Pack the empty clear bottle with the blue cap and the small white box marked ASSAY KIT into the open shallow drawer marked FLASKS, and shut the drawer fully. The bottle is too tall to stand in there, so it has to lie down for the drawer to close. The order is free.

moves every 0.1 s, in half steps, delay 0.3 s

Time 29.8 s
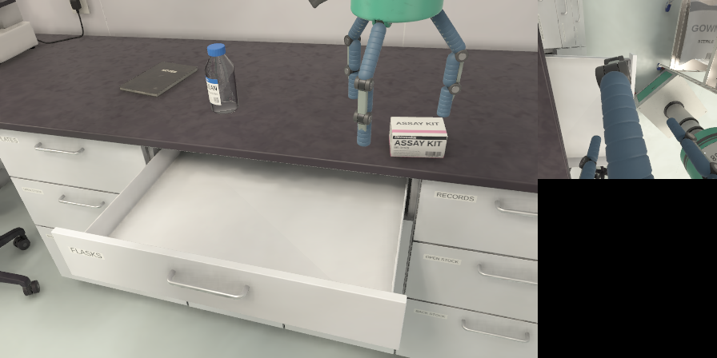C536 R533576376500600500544500410128e445425325

hold
R505504511
R514514529
R525526551
R534534569
R540538582
R544542590502502499500
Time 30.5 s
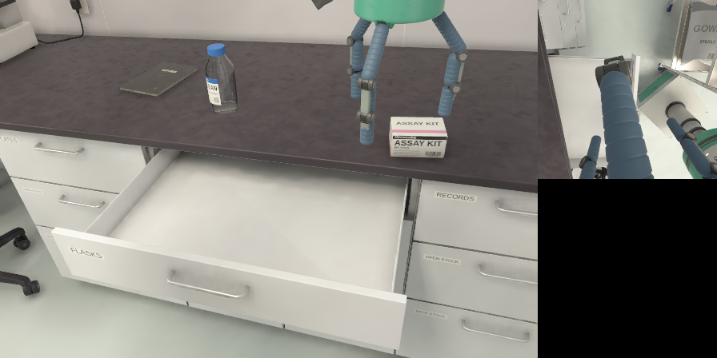C536 R535578380500600500544500410128e446426327

R544542590
R544544590501502498500
R544544590501502498500
R544544590502502499500
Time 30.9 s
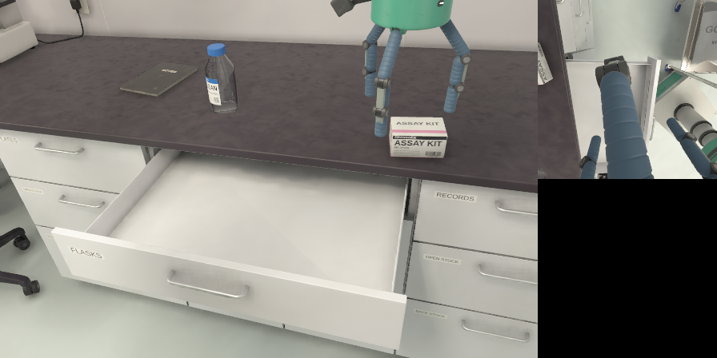C536 R544586397499600500544500410128e457436338

R546542589502504499500
R546544591
R544544590503504497500
R544544590503504497500
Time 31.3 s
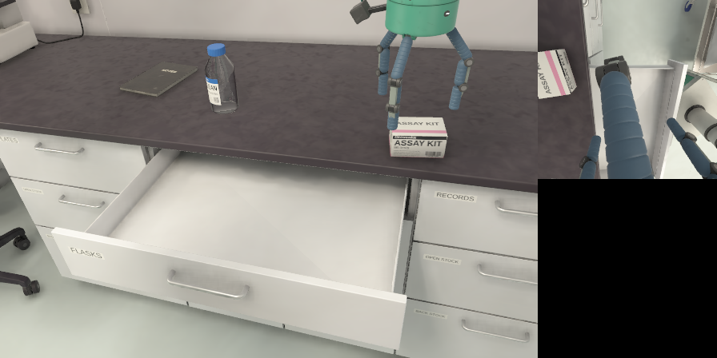C536 R553595416499600499542500409128e467450351

R543546588501504498500
R544550590501504498500
R541550580501506498500
R536546571504506499500
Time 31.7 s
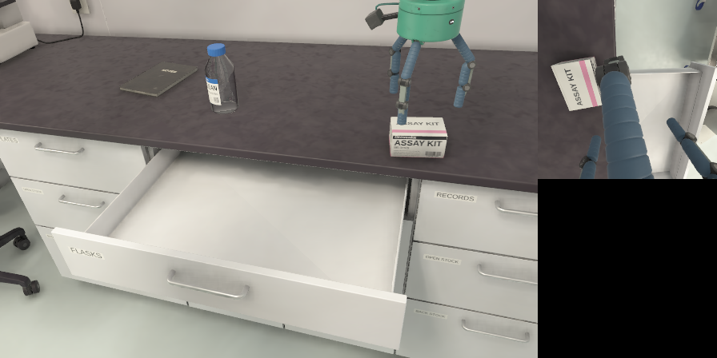C536 R563604435499600499539500408128e475467363

R528542556504504499500
R521534540
R513520523501502498500
hold
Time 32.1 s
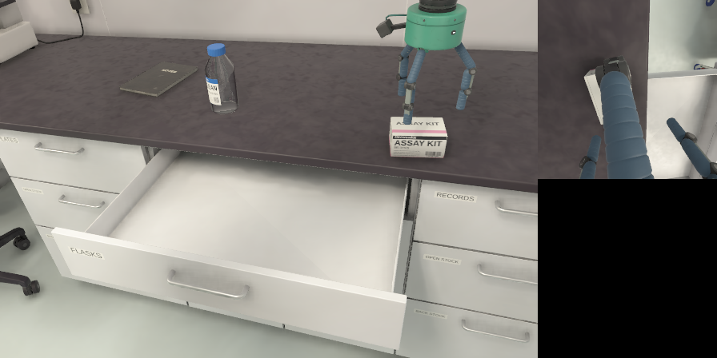C536 R571615452499600499536500407128e482489374

hold
hold
R502502499
R501516502
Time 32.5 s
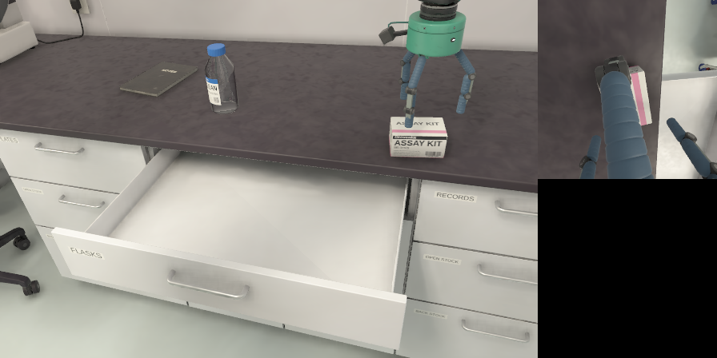C536 R573619456500600499535499406128e484498378

R501530502
R499548502
R498556501500502500500
R498554501
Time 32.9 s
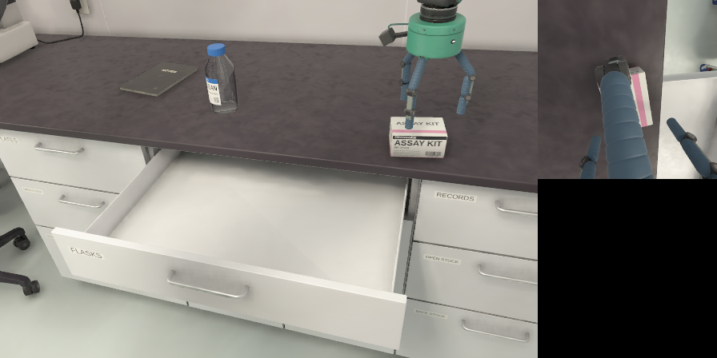C536 R573621456500600500535500406128e485498378

R500544500
R500530500
R500520500
R500510500
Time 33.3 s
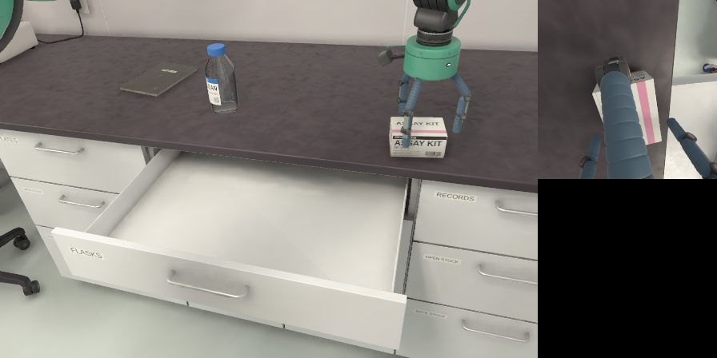C536 R573632456500600499534500406128e486505379

hold
hold
R500500500500500500462
R500500500
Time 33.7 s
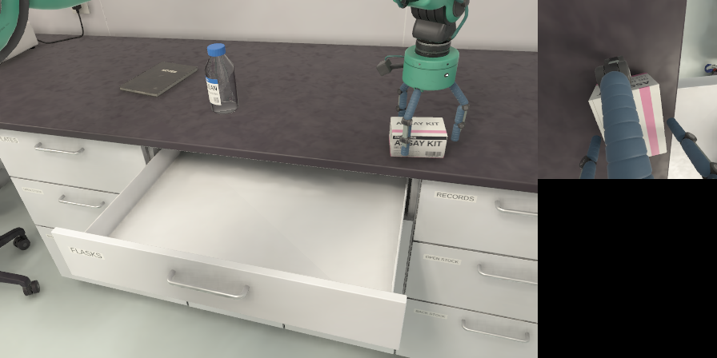C536 R573636456500600500534500406128e486508380

hold
hold
hold
hold
hold
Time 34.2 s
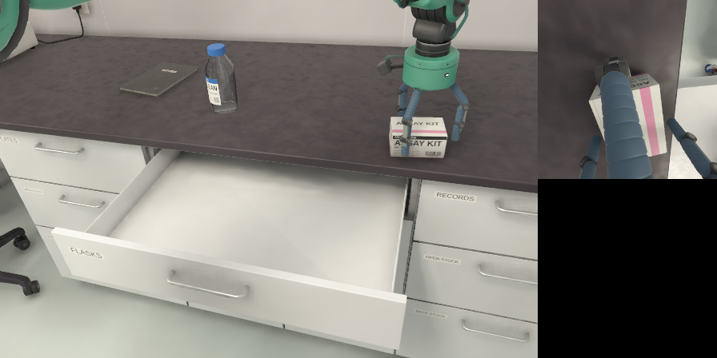C536 R573636456500600500534500406126e486508380

hold
R500494500
R500484500502500499495
R500468500
R500452500500500500500
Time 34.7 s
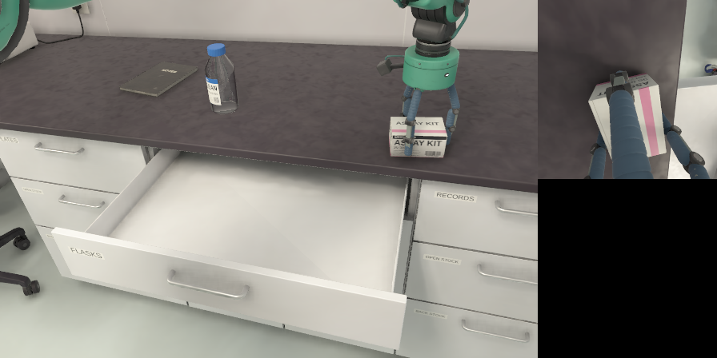C536 R573636456500600500534500406094e486508380

R500448500
R500456500
R499470498
R500484500
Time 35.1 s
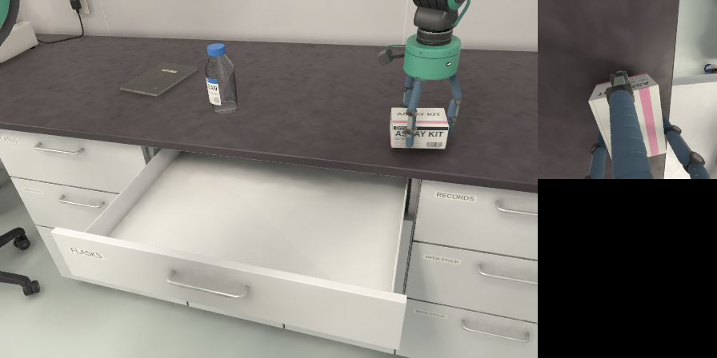C536 R573629456500600500534500406093e486504379

hold
hold
hold
R475498486500502500500
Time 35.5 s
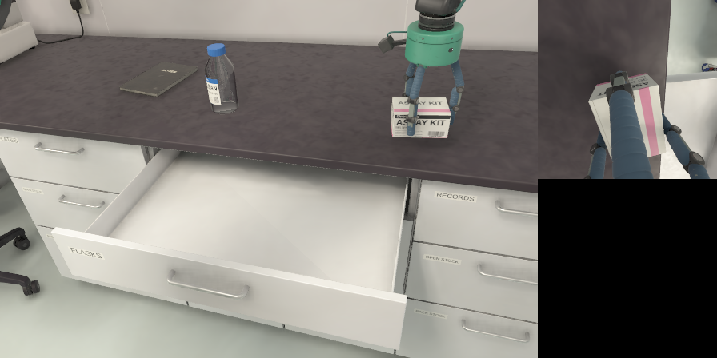C536 R573624456500600500534500406093e485500378

R448500471500504500500
R423496455500504500500
R411496448500504500500
R403498444499506502500
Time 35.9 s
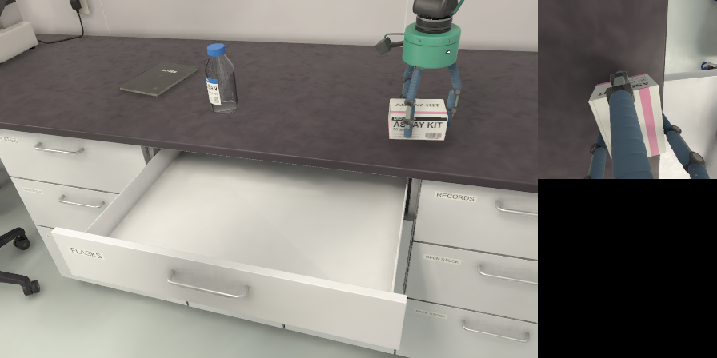C536 R570625454500600500533500406093e484498378

R401496443499506502500
R401498444499506502500
R401500443499506502500
R401500443
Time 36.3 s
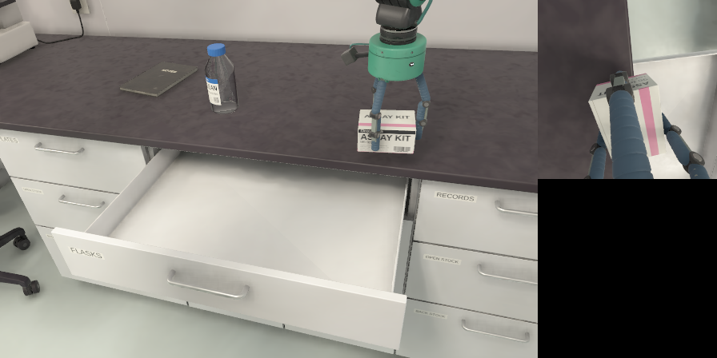C536 R551624444501600501529500404093e475479373

R403502442499504502500
R403510444499506502500
R406524447499506502500
R414546451499504502500
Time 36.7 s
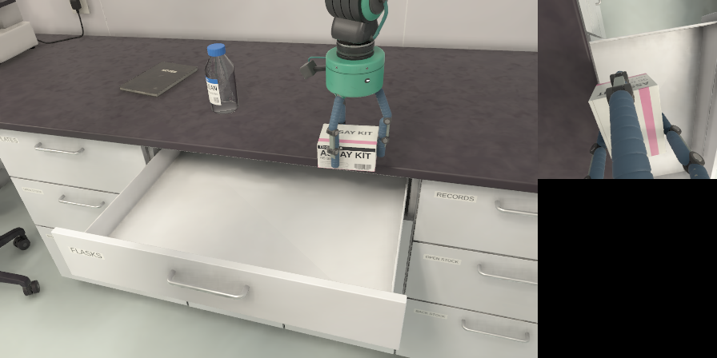C536 R530625432501600501526501403093e465464367

R426564456498504501500
R443586468498504501500
R461600478501504502500
R480604489
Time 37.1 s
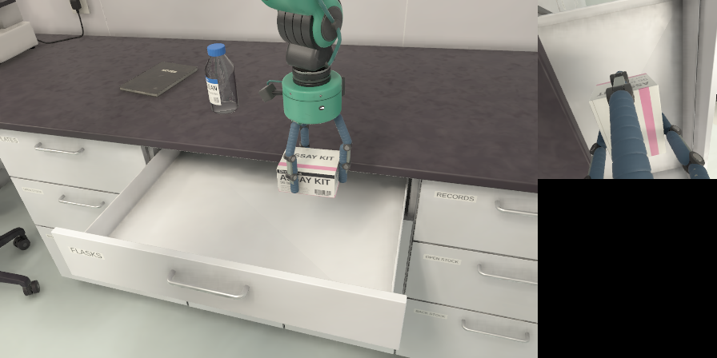C536 R511632421500600500522500403093e457457364

R492596494500502500500
R498586499
R500574500
R502554499
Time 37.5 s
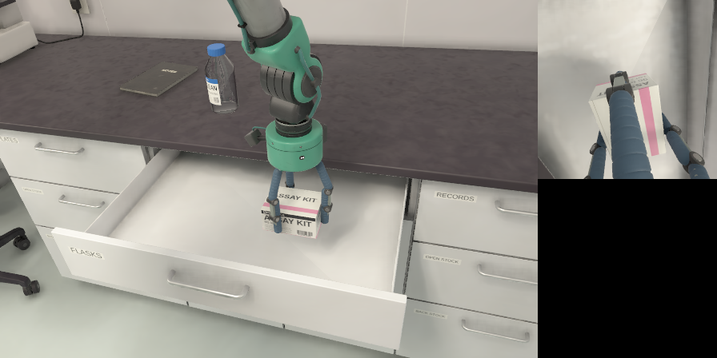C536 R504653417499600500520500402093e459466369

R500536500502500499500
R500518500
hold
hold
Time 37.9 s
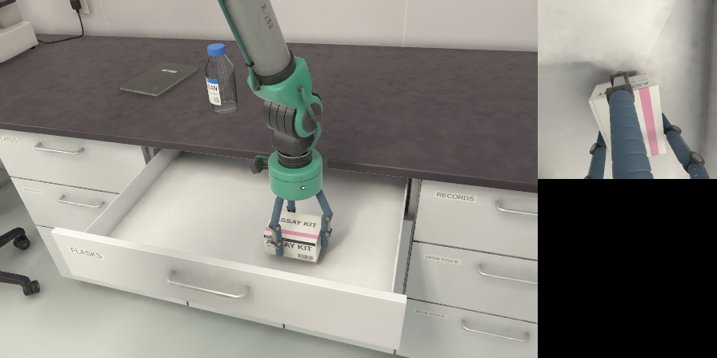C536 R503667417500600499520499402093e464479375

hold
hold
R500502500
R500508500
R500510500
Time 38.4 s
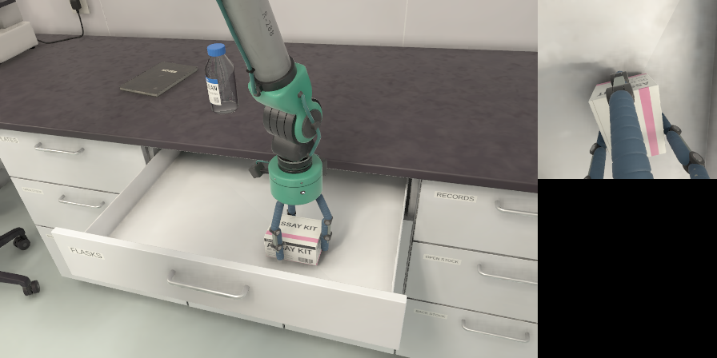C536 R503669417500600500520500402093e465481375

R500510500
R500510500
R500498500
hold
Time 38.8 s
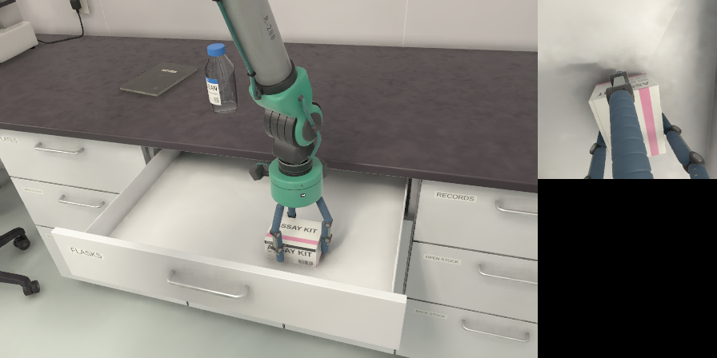C536 R503671417500600500520500402093e465482376

hold
hold
R500498500
hold
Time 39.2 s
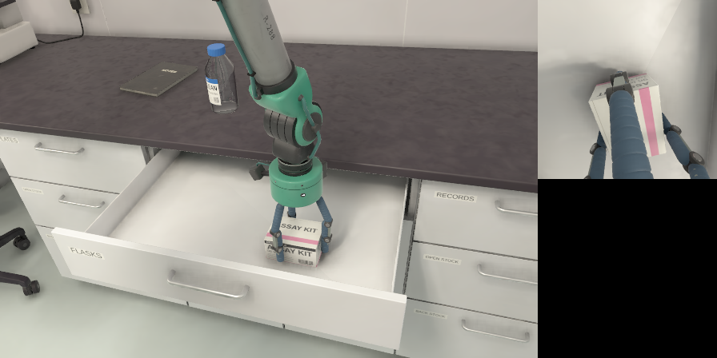C536 R503671417500600500520500402093e465482376

R500500500500500500519
hold
hold
hold
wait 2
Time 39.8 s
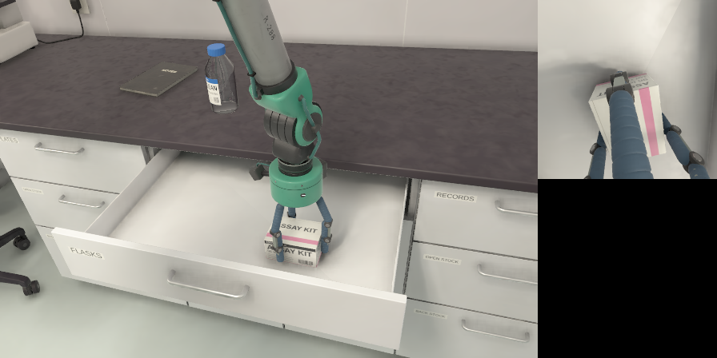C536 R503671417500600500520500402093e465482376

R499486498
R499464498
R501436502503502497516
R499414504508504492500
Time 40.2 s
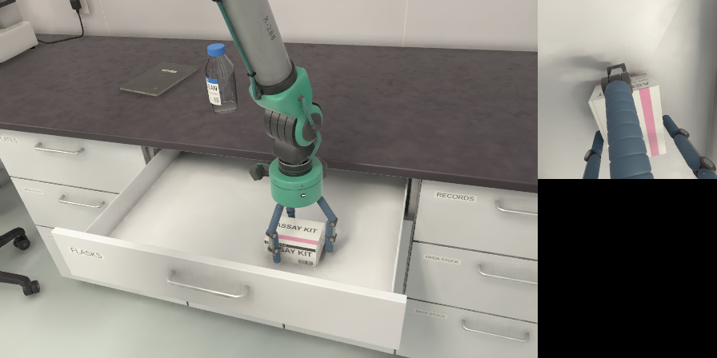C536 R503671417500600500520500402112e465482376

R496400507515506487500
R494400510522508481500
R492408517527510478500
R486414525530508479500
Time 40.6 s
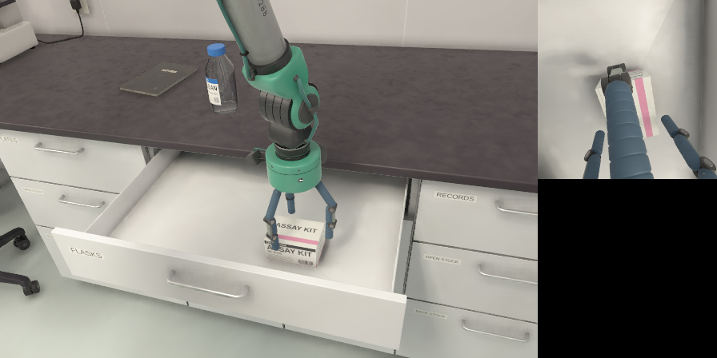C536 R504659417503600503518502402115e461472371

R480422533530506479500
R476428542531506479500e447454473
R465438551534504480500e450466483
R455446562534500482500e451478495
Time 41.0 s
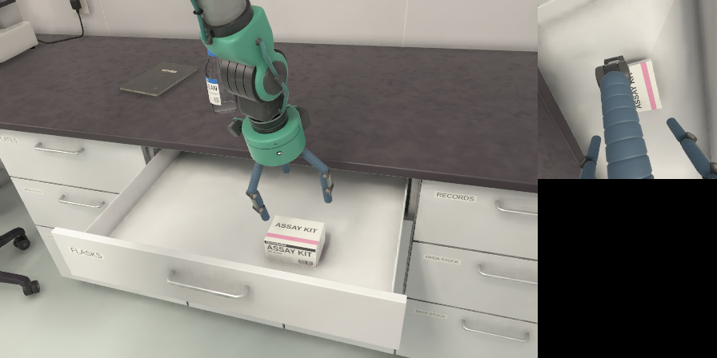C536 R501639421518596521513518403128e449454361

R447458571535498484500e459494509
R439470579536496486500
R432478585536492488500
R430482592538490487500
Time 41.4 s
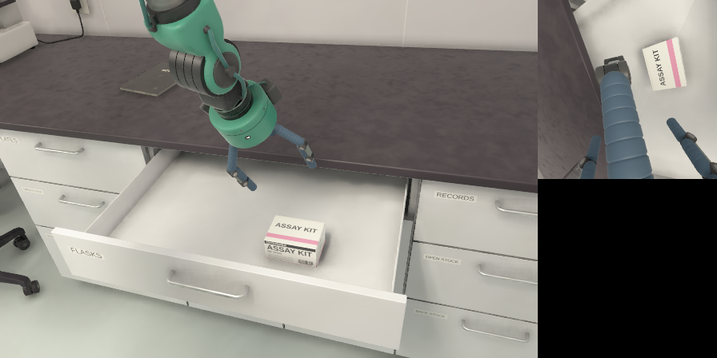C536 R495625431533585542515539409128e438446358

R428484593539490489500
R428486593538490494500
R428484591540490495500
R428484593540490495500
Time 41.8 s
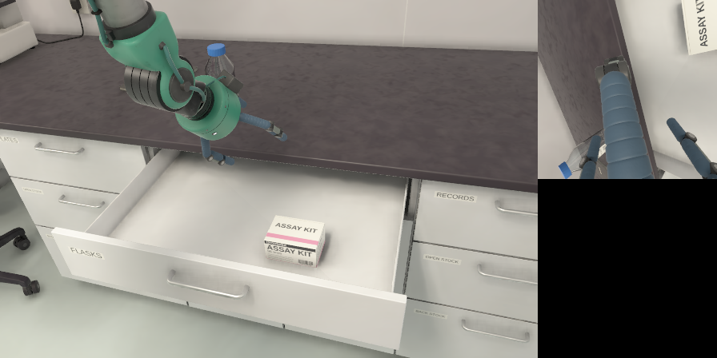C536 R481619449539568563523559422128e430450364

R428486591540490495500
R432484592541488497500
R438488590539488499500
R451492591540490501500
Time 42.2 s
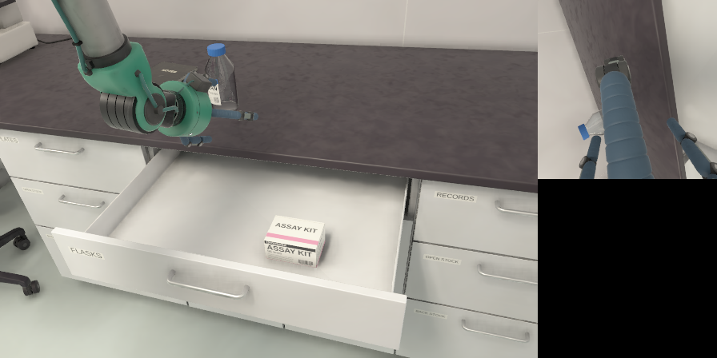C536 R467616468537546580531576442128e424459374

R465498589537492500500
R481504580534494501500
R495506564529496500500
R503510547521498500500
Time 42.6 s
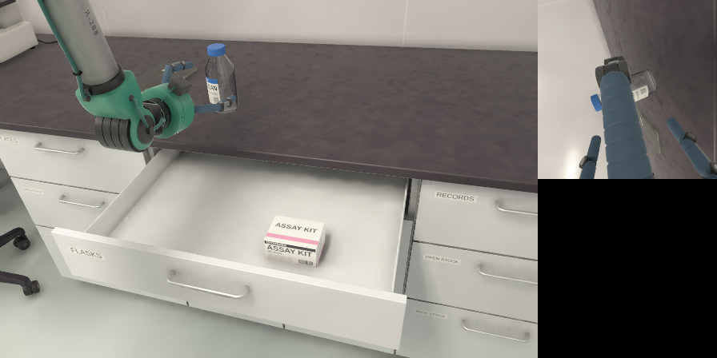C536 R454612487532521592534588467128e419474386

R506508529513498501500
hold
hold
R500502500500500500500
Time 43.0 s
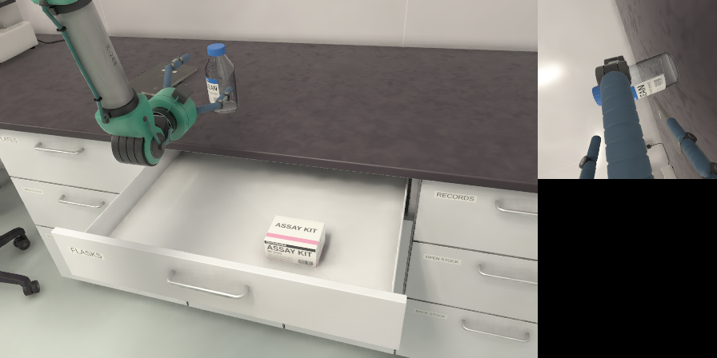C536 R452613501530502595535593487128e419489395

hold
R502500508
R508498521
R515498539
